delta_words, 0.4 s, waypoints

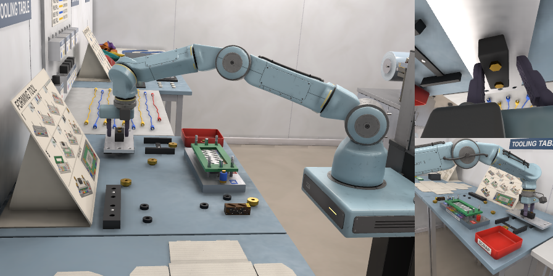R -232 429 1502, -1 99 14, -99 1 -15, 42. Base. Camera 480, 2 27 96, 100 -7 0

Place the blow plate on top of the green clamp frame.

R left 2 down 2 tipaway 0 B500500500
